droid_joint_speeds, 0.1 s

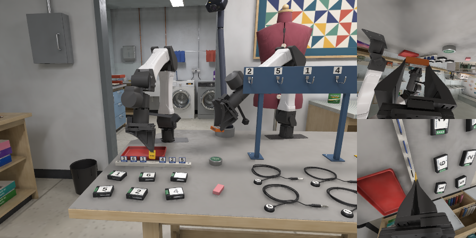R joints -21 -5 123 49 89 78, 345 -359 867, 22 -6 -97, 96 -14 23, 1. L joints 68 -3 125 8 85 -5, 197 -78 899, 19 -74 -65, 97 25 0, 49. Camera 1100 -304 1152, -97 5 -23, 6 100 -1

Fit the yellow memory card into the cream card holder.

[0.00, 0.13, 0.06, -0.07, 0.07, 0.00, 1.00, 0.00, 0.00, 0.00, 0.00, 0.00, 0.00, 0.48]
